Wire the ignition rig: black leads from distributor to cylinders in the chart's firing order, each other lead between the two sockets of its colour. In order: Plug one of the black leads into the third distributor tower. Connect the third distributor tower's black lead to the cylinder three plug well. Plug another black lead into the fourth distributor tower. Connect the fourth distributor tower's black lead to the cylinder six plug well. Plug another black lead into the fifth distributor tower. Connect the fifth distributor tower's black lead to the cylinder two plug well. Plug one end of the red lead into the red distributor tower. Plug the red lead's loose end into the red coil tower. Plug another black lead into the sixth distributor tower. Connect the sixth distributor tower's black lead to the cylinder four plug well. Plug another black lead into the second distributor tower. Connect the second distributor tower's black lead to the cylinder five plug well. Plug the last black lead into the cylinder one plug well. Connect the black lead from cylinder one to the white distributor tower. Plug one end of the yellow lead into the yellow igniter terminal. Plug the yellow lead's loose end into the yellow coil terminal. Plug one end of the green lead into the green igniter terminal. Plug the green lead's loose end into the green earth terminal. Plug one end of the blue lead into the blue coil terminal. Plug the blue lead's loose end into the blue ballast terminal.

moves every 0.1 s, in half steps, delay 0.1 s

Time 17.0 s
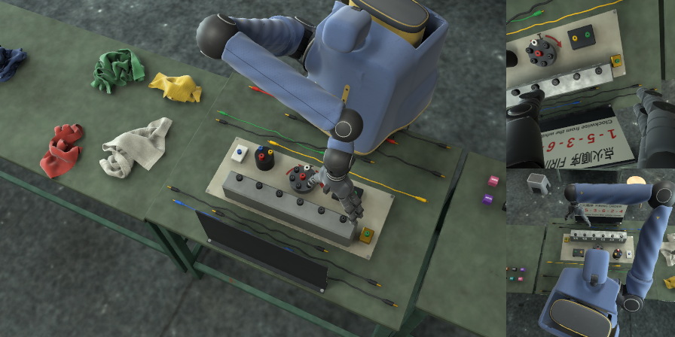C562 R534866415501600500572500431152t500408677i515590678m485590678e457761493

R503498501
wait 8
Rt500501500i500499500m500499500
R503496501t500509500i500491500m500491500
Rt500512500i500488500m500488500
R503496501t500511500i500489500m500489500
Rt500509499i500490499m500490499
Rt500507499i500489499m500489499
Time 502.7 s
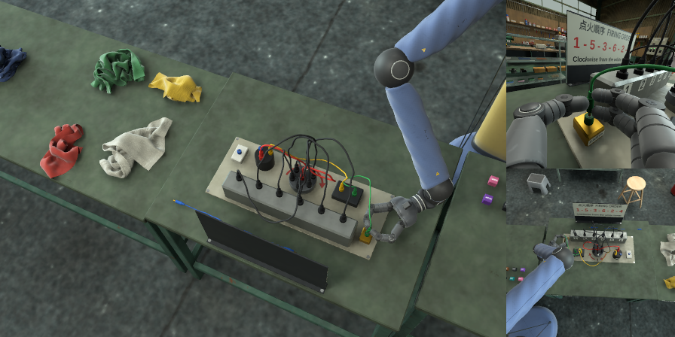C562 R565918407411513457456496590003t500486659i515511660m485513660e584812498

R497500499
R497502499
R504496500
hold
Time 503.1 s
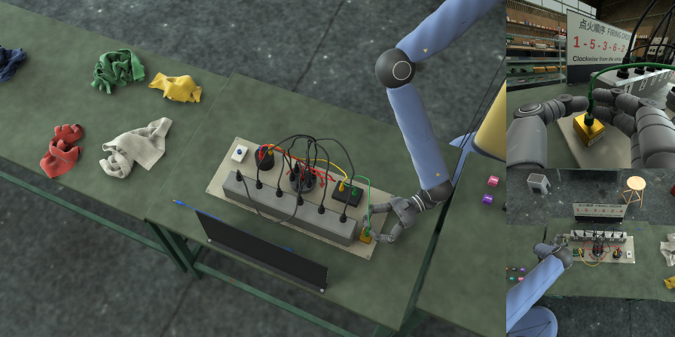C562 R565918407411513457456496590003t500486659i515511660m485513660e584811498

hold
R503496501
hold
hold
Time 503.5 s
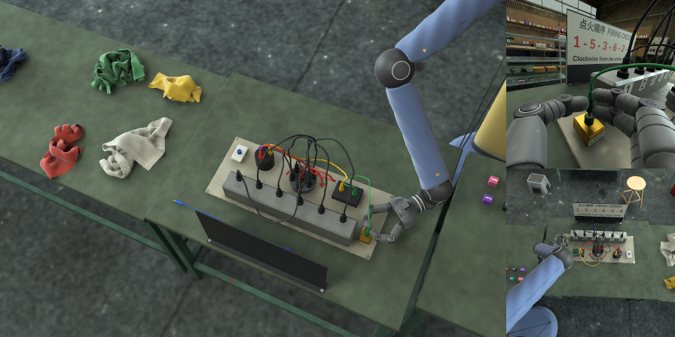C562 R565918407411513457456496590003t500486659i515511660m485513660e584811498

hold
R503498501
R503500501
R503502501
R503504501
R503506501
R503496501
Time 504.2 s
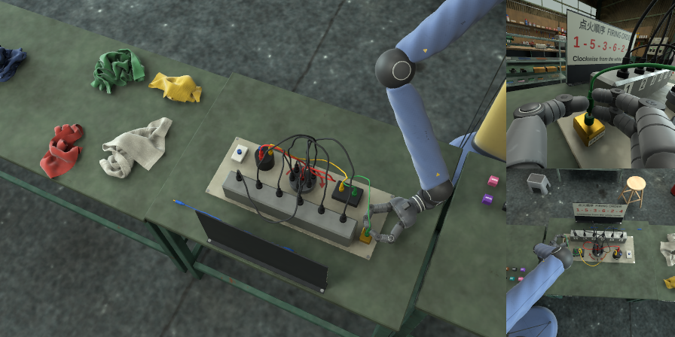C562 R565918407411513457456496590003t500486658i515511660m485513660e585812497

hold
hold
hold
hold
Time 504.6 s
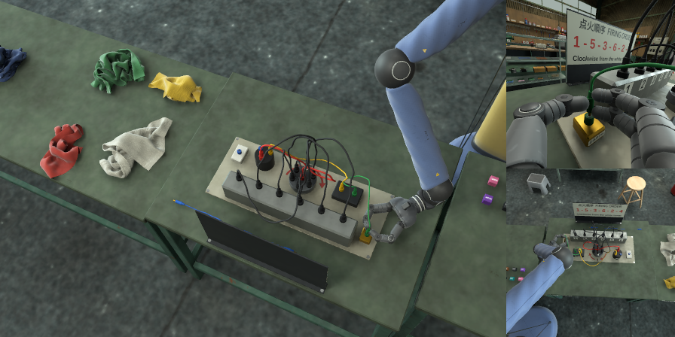C562 R565918407411513457456496590003t500486659i515511660m485513660e584811498

hold
R502498504
hold
R502498504
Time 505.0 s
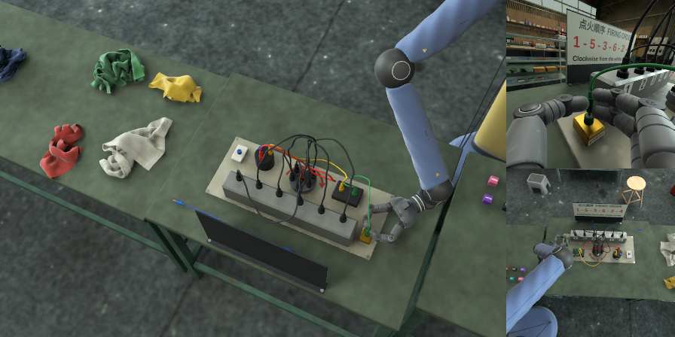C562 R565918407411513457456496590003t500486659i515511660m485512660e584811498

R501500502t500510495m500492496
R499500503
R498500501500500500500
R501500502
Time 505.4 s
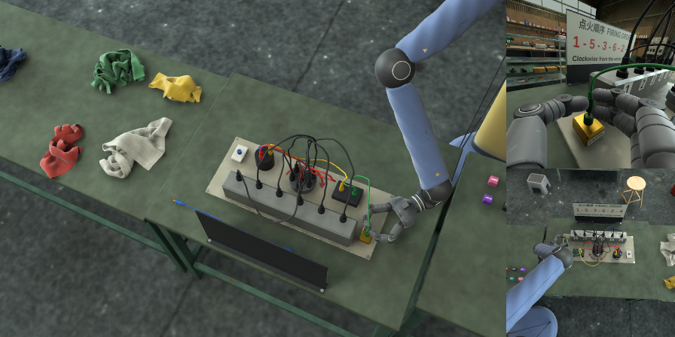C562 R564918407411513457456497590003t500486659i515511660m485512660e584811498

hold
R503502503
R506502504
R506502504
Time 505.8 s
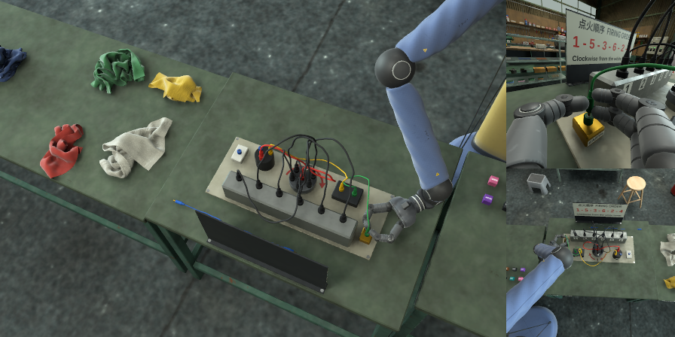C562 R565918407411513457456497590003t500486659i515511660m485512660e584811498

R506502504
hold
R503504503
R502506504
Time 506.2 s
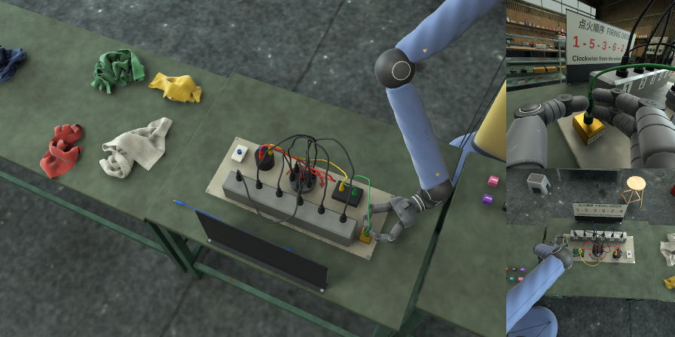C562 R565918407411513457456497590003t500486659i515511660m485512661e584812498

R501504502
R502506504
R502508504
hold
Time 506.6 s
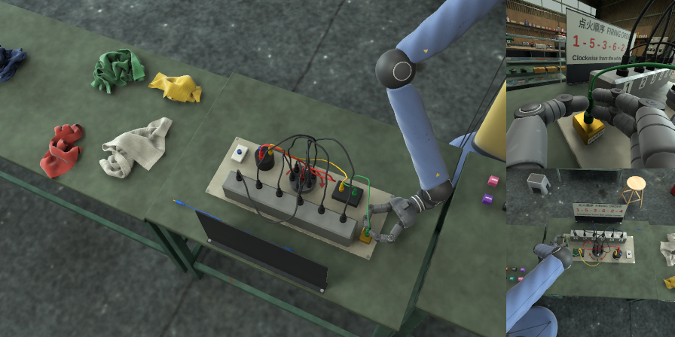C562 R565919407411513457456497590003t500486659i515511660m485512660e585812497

hold
R502502504t500507495i500495497m500494497
R502500504t500503498i500498499m500498499
R501496502t500499500i500501500m500501500
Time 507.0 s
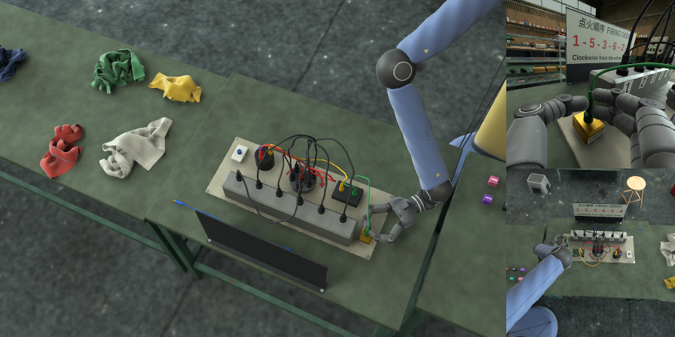C562 R565919407411513457456497590003t500486659i515511660m485512660e585812497

R501494502t500498500i500502500m500503500
R497490499t500496500i500504500m500504500
R495488498t500499500i500501500m500501500
R495486498t500498500i500502500m500501500
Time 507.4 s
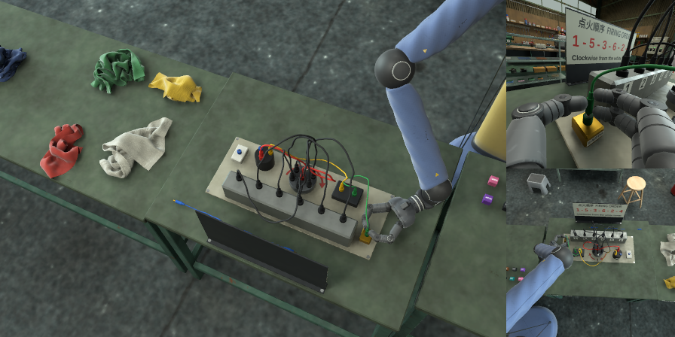C562 R563918407411513457456497590009t500483659i515514660m485515660e584811497

R497488499
R500492500
hold
R503496501t500505500i500495500m500496500
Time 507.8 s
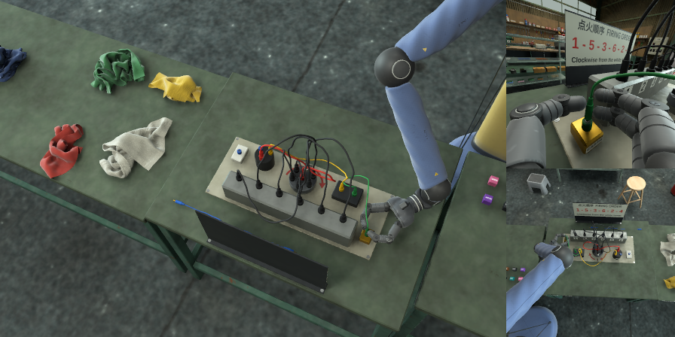C562 R563917407411513457456497590011t500482659i515515660m485515660e584809497

Rt500506500m500495500
Rt500501500i500495500m500495500
Ri500494499m500500499
Ri500494499
